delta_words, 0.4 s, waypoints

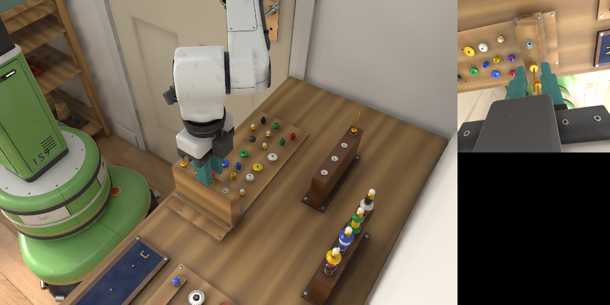R -53 564 456, 0 100 0, -60 0 -80, 22. Base. Camera 688, -2 75 67, 100 3 0

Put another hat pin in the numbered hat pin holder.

R right 1 down 16 tipaway 0 close 22
